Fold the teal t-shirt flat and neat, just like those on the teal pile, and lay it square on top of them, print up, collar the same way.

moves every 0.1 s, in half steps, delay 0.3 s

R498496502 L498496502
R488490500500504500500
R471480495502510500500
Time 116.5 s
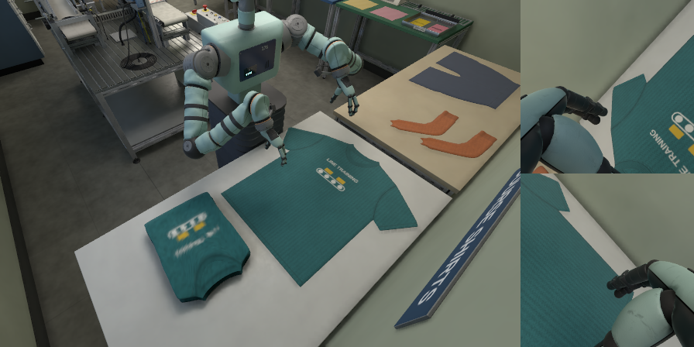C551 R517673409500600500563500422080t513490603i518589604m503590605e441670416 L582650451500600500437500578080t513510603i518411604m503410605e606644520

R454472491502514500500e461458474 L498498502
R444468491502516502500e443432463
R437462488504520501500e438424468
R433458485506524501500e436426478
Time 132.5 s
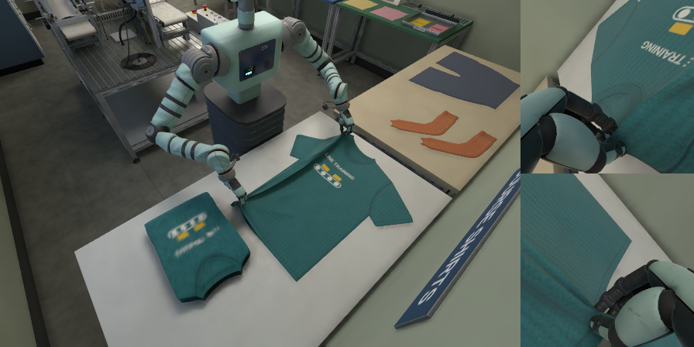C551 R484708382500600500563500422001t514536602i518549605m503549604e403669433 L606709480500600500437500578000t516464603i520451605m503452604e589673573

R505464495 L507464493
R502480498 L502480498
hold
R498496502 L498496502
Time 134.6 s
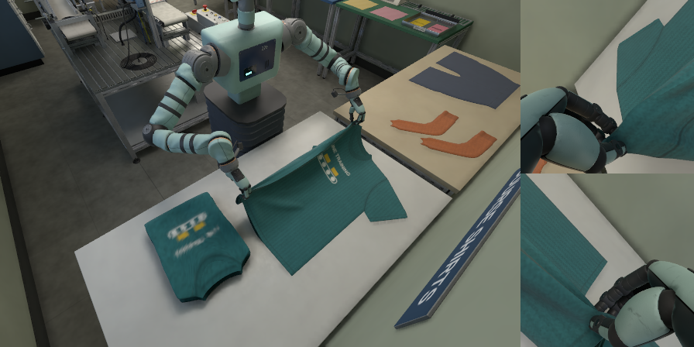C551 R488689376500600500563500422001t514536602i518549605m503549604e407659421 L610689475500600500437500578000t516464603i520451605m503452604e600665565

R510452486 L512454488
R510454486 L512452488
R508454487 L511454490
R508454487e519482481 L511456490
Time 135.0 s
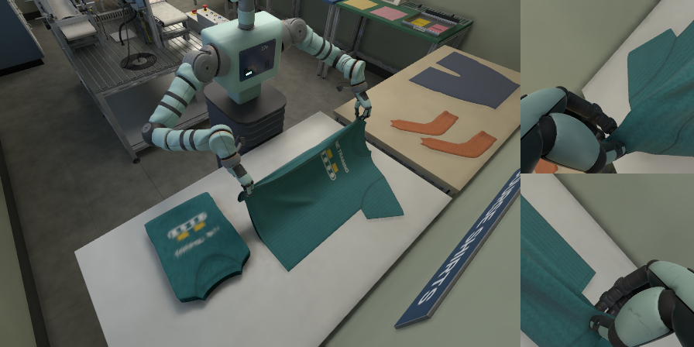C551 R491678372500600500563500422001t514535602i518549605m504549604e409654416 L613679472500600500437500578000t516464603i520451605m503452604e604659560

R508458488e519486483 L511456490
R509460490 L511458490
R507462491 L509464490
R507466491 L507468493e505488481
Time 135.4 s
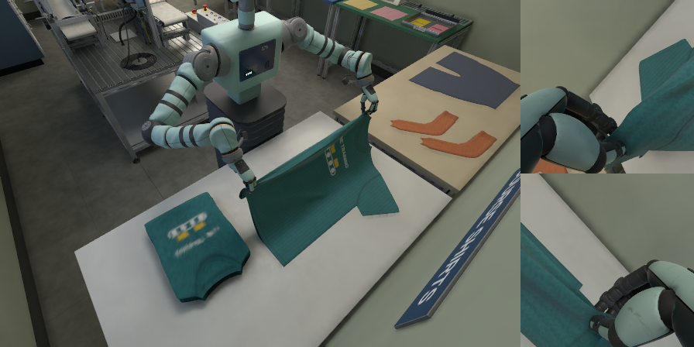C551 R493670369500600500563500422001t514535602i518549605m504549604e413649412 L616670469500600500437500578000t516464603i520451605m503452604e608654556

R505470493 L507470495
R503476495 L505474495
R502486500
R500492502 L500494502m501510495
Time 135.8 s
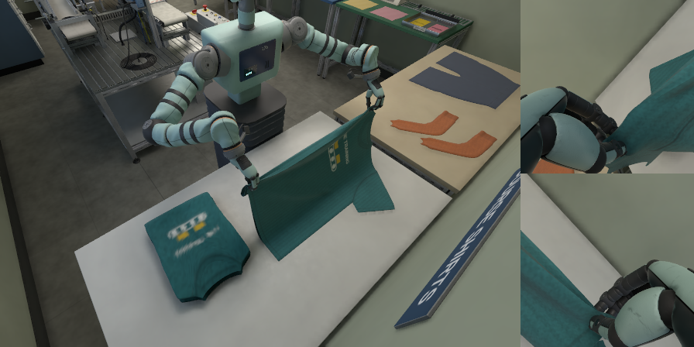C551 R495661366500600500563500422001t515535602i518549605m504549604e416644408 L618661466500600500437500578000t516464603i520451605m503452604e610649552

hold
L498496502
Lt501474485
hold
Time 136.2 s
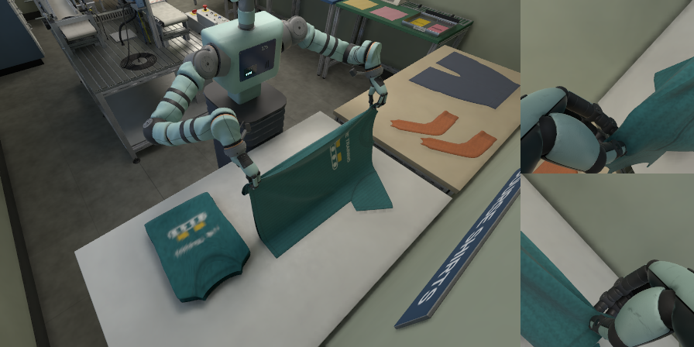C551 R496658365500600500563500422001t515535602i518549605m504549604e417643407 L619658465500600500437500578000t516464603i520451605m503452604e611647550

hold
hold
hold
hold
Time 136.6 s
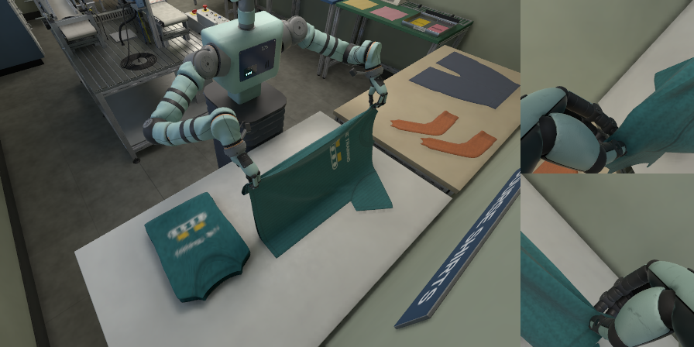C551 R496658365500600500563500422001t515535602i518549605m504549604e417643407 L619658465500600500437500578000t516464603i520451605m503453604e611647550

R498498502 L499498504
R496504503 L497506505
R495512505 L497512507
R495518507 L495516507
R493520509 L493518509
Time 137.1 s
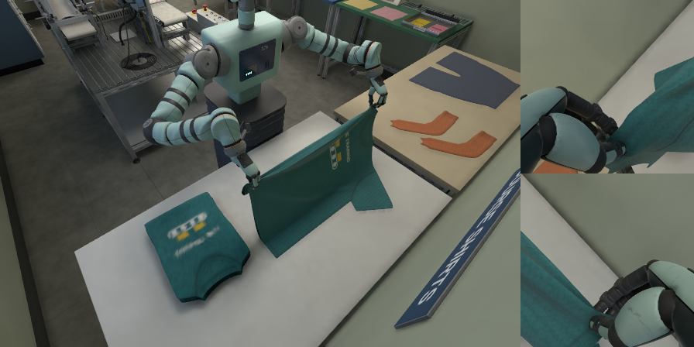C551 R496659365500600500563500422001t515535602i518549605m504549604e417643407 L619659465500600500437500578000t516464603i520451605m503453604e611647550

R492520512 L492522512
R490520512 L492522512
R490520514 L490522514
R488522516e490520514 L488522516
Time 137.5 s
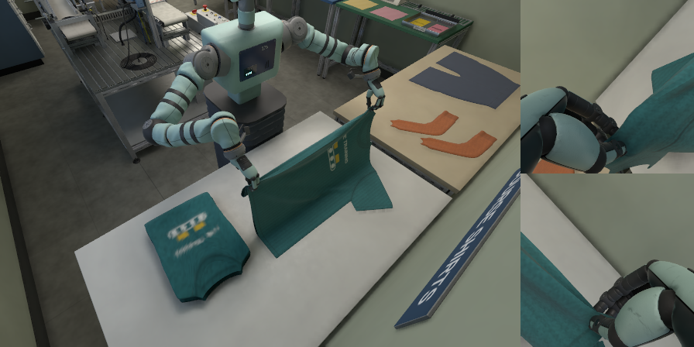C551 R495663366500600500563500422001t515535602i518549605m504549604e415645409 L618663466500600500437500578000t516464603i520451605m503453604e609650552

R485524519 L487522518
R485524519 L485524521
R485524521 L483524521e487522518
R484524523 L483524521
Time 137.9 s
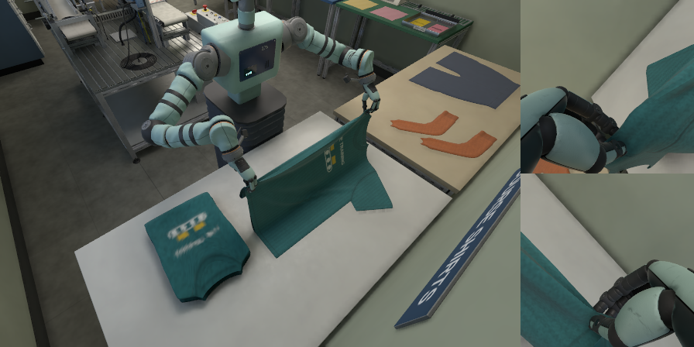C551 R493668369500600500563500422001t515535602i518549604m504549604e412648412 L616668469500600500437500578000t516464603i520451605m503453604e608653556

R482524523 L484526523
R482526523 L482526525
R482528523498500500500 L480526526
R480528524498500498500 L480528526498500498500
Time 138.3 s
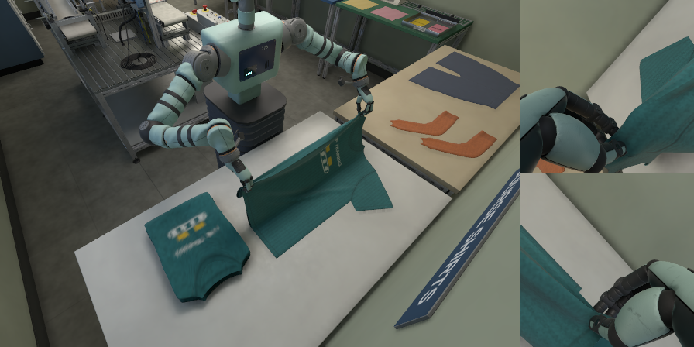C551 R490674373500600500563500422001t515535602i518549605m504549604e408652416 L613674473500600500437500578000t516464603i520451605m503453604e605658561

R480528526495500497500 L480530526495500497500
R478528528495500497500 L480530526495500497500
R478528528495500497500e479528542 L480530528495500495500
R478532526495500497500 L480530528495500495500
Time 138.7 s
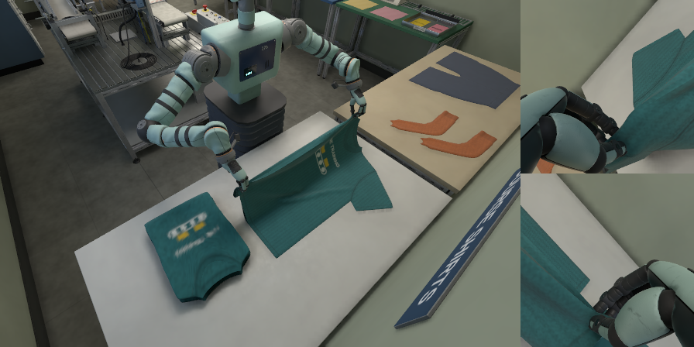C551 R486681378501600499563498422001t515535602i518549605m504549604e403655422 L609681478501600499437501578000t516464603i520451605m503453604e601661567

R480532526493500495500 L478530528493500495500
R478532528493500495500 L478532528493500495500
R478530528495500495500 L478532528495500497500
R478530528495500497500 L478530528495500497500
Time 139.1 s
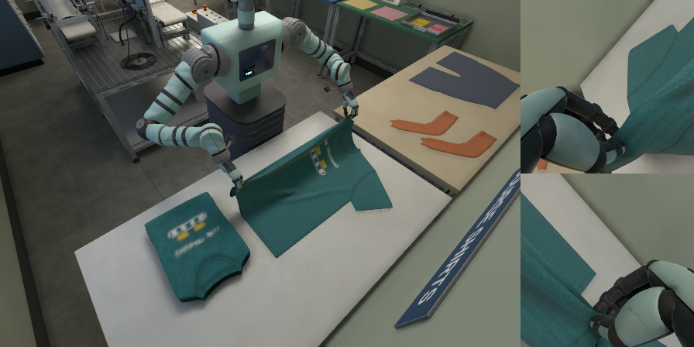C551 R482687383504600495563494422001t515536602i518549605m504549604e397661431 L605687483504600495437506578000t516464603i520451605m503453604e595666576

R480530528493500497500 L480530526493500495500
R480530526493500495500 L480530526493500495500
R478532526495500495500 L478532528495500495500
R478530528495500495500 L478532528495500495500
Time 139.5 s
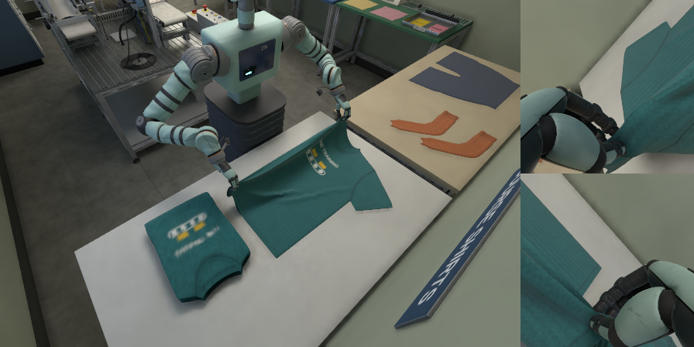C551 R477696389508599490562488423001t515536602i518549605m504549604e392665442 L600696489508599491438512577000t516464603i520451605m503453604e587669585

R480528526493500495500 L480530526495500495500
R480528526493500497500 L482528525495500495500
R482530523495500497500 L482528523493500497500
R484530523495500497500 L481528521493500497500
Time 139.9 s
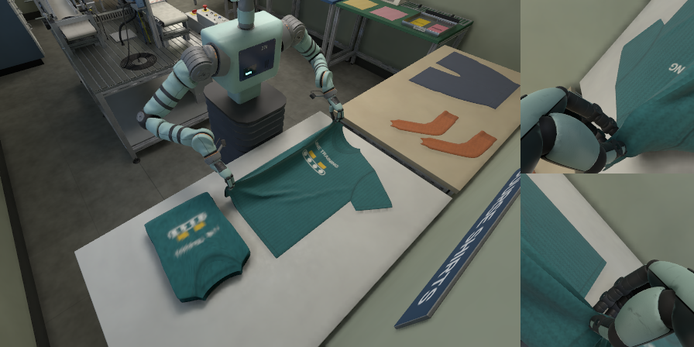C551 R472703395512598486562482423001t515536602i518550605m504549604e388668455 L595703495511598486438518577000t516464603i520451605m503453604e578671593

R484528523495500497500 L483528521495500497500
R483526521495500497500 L483528521495500497500
R485526521495500495500 L483526519495500497500
R487524520495500495500 L483524519495500497500
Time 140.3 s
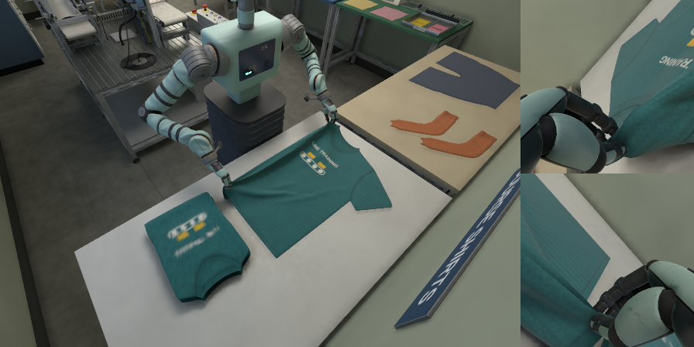C551 R468710400514597482561477424001t515536602i518550605m504549604e386670466 L591710500515597482439523576000t516464603i520451605m503453604e569671600

R487522518495500497500 L485524519495498497500
R487522516496500499500 L487522516497498496500
R488522516497500496500 L488520514497500496500
R490520516497500496500 L488520514495500497500
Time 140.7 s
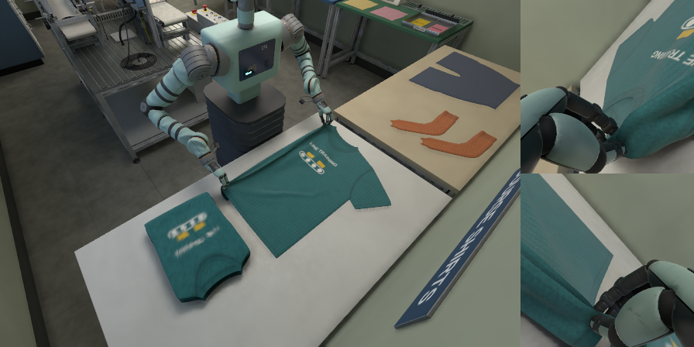C551 R465716404518596479560472425001t515536602i518550605m504549604e385670475 L588716503517596479440527575000t516464603i520451605m503453604e561671604

R490518514498500498500 L488520514495500497500
R490516514496500499500 L490516512
R490514512 L490514512498500498500
R492512512498500498500 L489512510498500498500
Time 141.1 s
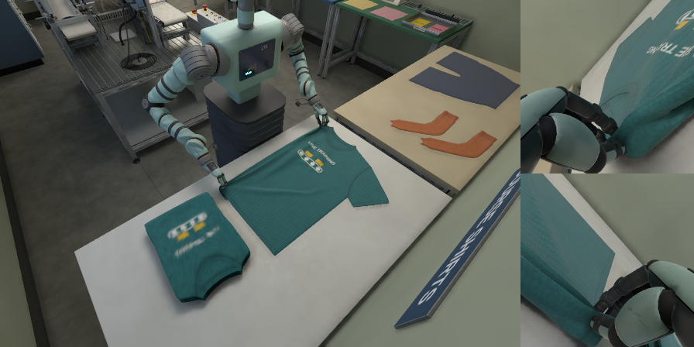C551 R462721408520595476560469426001t515536602i518550605m504549604e385670482 L585721507520595476440531574000t516464603i520451605m503453604e553671607

L495506505
hold
hold
hold
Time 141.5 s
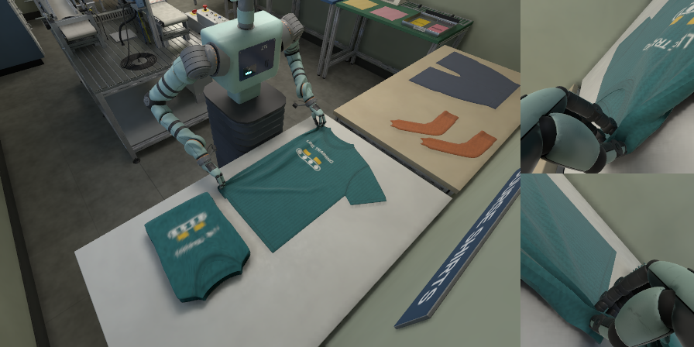C551 R460725411521594473559466427001t515536602i518550605m504549604e386670487 L582725510521594473441534573000t516464603i520451605m503453604e547671609

hold
R502500498 L502498500
L504500497
R502500498
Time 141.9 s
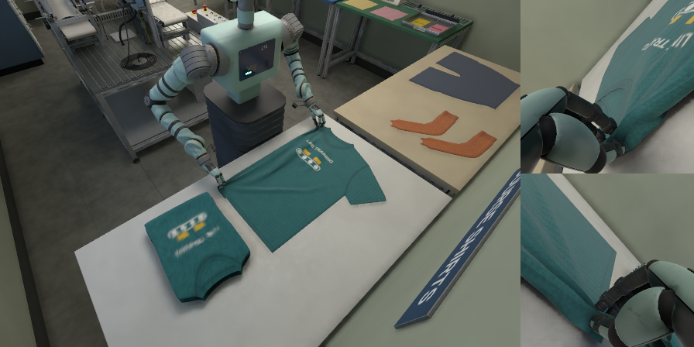C551 R460725411521594473559466427001t515536602i518550605m504549604e386670487 L582725510522594473441534573000t516464603i520451605m503453604e547671609

hold
hold
R505484493502500502500 L505484493502500502500e522496500
R510470486505500503500 L510470488505500503500e540492497
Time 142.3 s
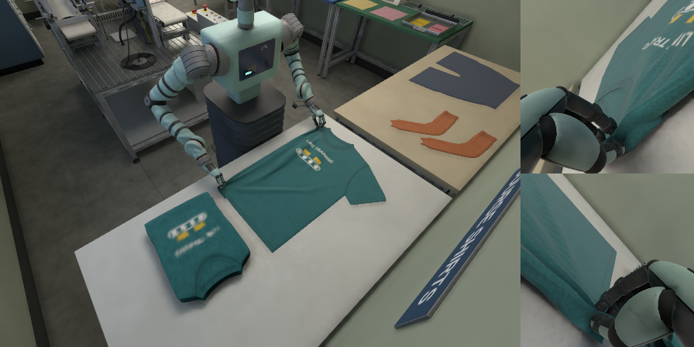C551 R460726411521594473559466427001t515536602i518550605m504549604e386670487 L582726510521594474441534573000t516464603i520451605m503453604e547672608

R513462482505500503500 L515462483505500503500e545494492
R516460477505500505500 L521460478505500505500
R518458473507500505500 L522458476507500505500
R521454470507500505500 L524454474507500505500
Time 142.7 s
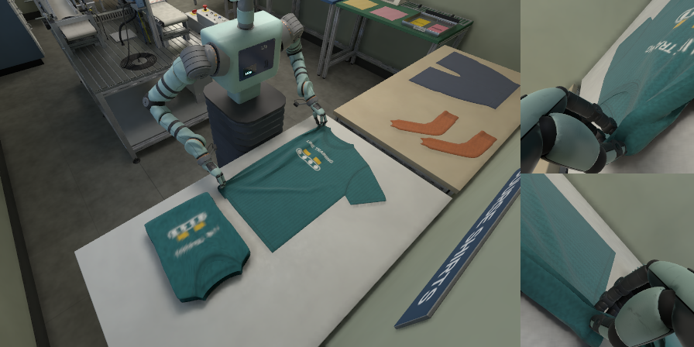C551 R461723410520595475560468426001t515536602i518550605m504549604e385670484 L583723509520595475440532574000t516464603i520451605m503453604e551671608

R523450468507500507500t502524487 L526452471509500507500
R525448465509500507500 L527448467509500507500
R529446465509500507500 L529446465509500507500
R528444463510500509500 L531444464510500509500
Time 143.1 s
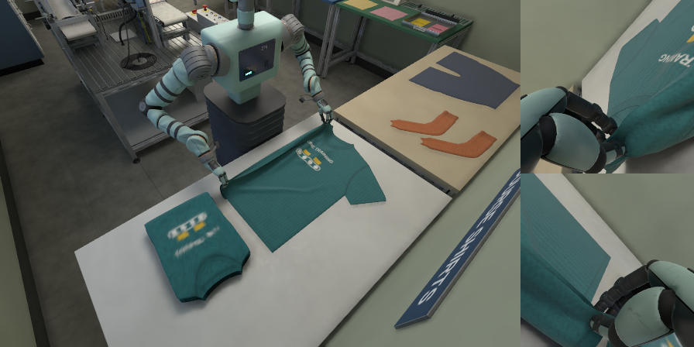C551 R465712403516597480561474425001t515536602i518550605m504549604e384669474 L588712503516597480439526575000t516464603i520451605m503453604e563670604

R530440461510498509500i499480491 L532440462510500509500e570490444
R532440460509498507500 L532440460510500509500e571486437
R532440460509500507500i499480491 L534440460510500509500
R532440458512500508500 L534440460510500509500
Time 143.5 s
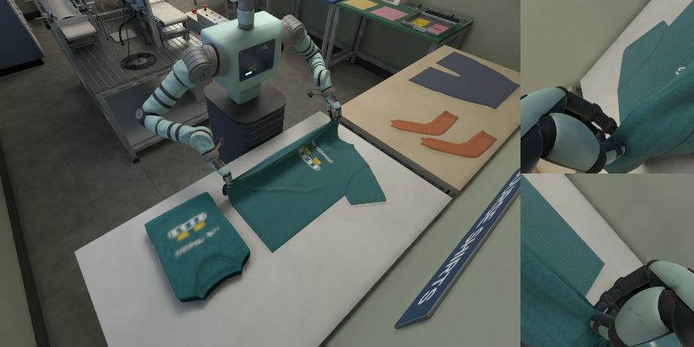C551 R471701396510599487562484423001t515536602i518550605m504549604e387667456 L595701496510599487438516577000t516464603i520451605m503453604e576671595

R534438458512500508500 L534438460512500508500
R534438460510500509500 L532438458512500508500
R532438460509500507500i497480491m500491496 L530438461509500507500
R530438461509500507500 L530440463507500507500
